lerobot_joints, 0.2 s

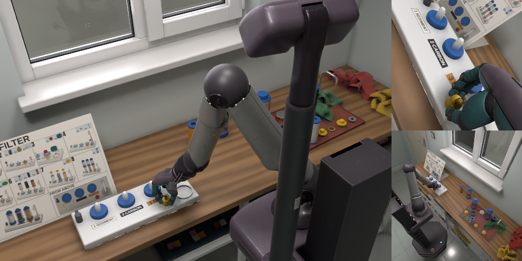R joints -58 34 -26 129 146 20 -138, 394 250 853, -1 0 -100, 83 56 -1, 18, tips 16 29 124, 24 61 125, 6 63 125, -10 41 57, -21 41 52. Torso joints 672. Base. Camera -507 595 1868, 70 -37 -61, -49 -87 -4
{"j1.pos": -58.0, "j2.pos": 33.5, "j3.pos": -26.3, "j4.pos": 128.6, "j5.pos": 146.4, "j6.pos": 19.8, "j7.pos": -137.8, "grip.pos": 18, "thumb_x.pos": 15.9, "thumb_y.pos": 29.5, "thumb_z.pos": 124.1, "index_x.pos": 23.9, "index_y.pos": 61.5, "index_z.pos": 125.0, "middle_x.pos": 5.7, "middle_y.pos": 62.7, "middle_z.pos": 125.3, "ring_x.pos": -9.9, "ring_y.pos": 41.5, "ring_z.pos": 57.0, "little_x.pos": -21.2, "little_y.pos": 40.7, "little_z.pos": 52.0, "t1.pos": 672.0, "forward.pos": 0.0, "left.pos": 0.0, "turn_left.pos": 0.0}

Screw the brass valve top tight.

{"j1.pos": -66.6, "j2.pos": 35.0, "j3.pos": -32.6, "j4.pos": 129.0, "j5.pos": 155.7, "j6.pos": 17.5, "j7.pos": -136.0, "grip.pos": 3, "thumb_x.pos": 17.4, "thumb_y.pos": 48.3, "thumb_z.pos": 118.2, "index_x.pos": 21.9, "index_y.pos": 52.6, "index_z.pos": 122.0, "middle_x.pos": 5.7, "middle_y.pos": 52.2, "middle_z.pos": 121.3, "ring_x.pos": -10.4, "ring_y.pos": 42.2, "ring_z.pos": 55.7, "little_x.pos": -21.0, "little_y.pos": 41.2, "little_z.pos": 51.2, "t1.pos": 672.0, "forward.pos": -0.1, "left.pos": -0.2, "turn_left.pos": 0.0}
